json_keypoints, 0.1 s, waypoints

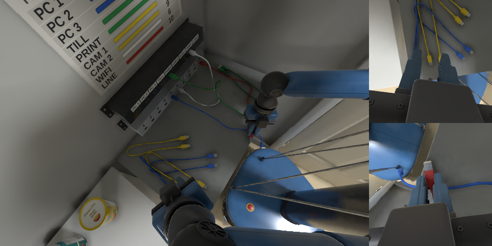R 300 -43 829, -6 27 -96, 86 50 9, 13. L 385 288 1056, 46 -15 -87, -31 -95 0, 28. Base. Camera 308 269 1464, 34 -29 -90, -81 -57 -13
{"right": {"points": [306.8, -74.7, 944.4, 285.6, -50.8, 827.5, 313.9, -34.5, 830.4]}, "left": {"points": [329.6, 305.5, 1161.0, 377.6, 264.8, 1056.1, 392.4, 310.3, 1056.2]}, "base": [0.0, 0.0, 0.000]}

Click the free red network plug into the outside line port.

{"right": {"points": [308.5, -88.4, 1013.3, 298.7, -61.3, 896.4, 317.9, -55.9, 897.8]}, "left": {"points": [329.2, 305.3, 1161.1, 377.6, 264.3, 1056.5, 392.3, 309.8, 1056.4]}, "base": [-0.3, -0.4, 0.000]}
